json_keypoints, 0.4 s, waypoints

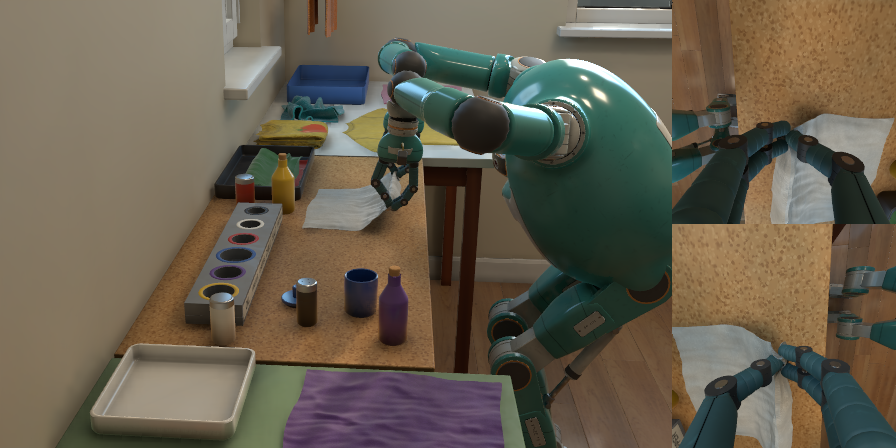R 390 48 67, 7 1 -100, -100 -7 -7, 0, tips 0 -10 144, 12 2 146, -12 3 145. L 381 257 66, 7 1 -100, 100 7 7, 0, tips 0 11 144, 12 -1 145, -12 -2 146. Base. Camera 259 1877 663, 14 -92 -37, -99 -15 0
{"right": {"points": [382.2, 47.5, 186.9, 400.3, 48.8, 67.9, 380.4, 47.4, 66.5], "thumb": [0.0, -9.7, 144.3], "index": [11.5, 2.0, 145.6], "middle": [-11.5, 3.3, 145.3]}, "left": {"points": [373.2, 256.2, 185.8, 391.4, 257.7, 66.7, 371.5, 256.2, 65.4], "thumb": [0.0, 10.8, 144.5], "index": [11.5, -1.3, 145.5], "middle": [-11.5, -1.8, 145.6]}, "base": [0.0, 0.0, 0.000]}

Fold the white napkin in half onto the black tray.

{"right": {"points": [386.7, 49.6, 210.8, 415.0, 51.0, 93.7, 395.3, 49.6, 90.7], "thumb": [0.0, 0.7, 139.5], "index": [11.5, -6.1, 141.6], "middle": [-11.5, -3.9, 141.5]}, "left": {"points": [377.6, 258.4, 209.6, 406.1, 260.0, 92.6, 386.4, 258.4, 89.5], "thumb": [0.0, 0.3, 139.2], "index": [11.5, 6.3, 141.8], "middle": [-11.5, 6.9, 141.7]}, "base": [0.3, 0.0, 0.000]}
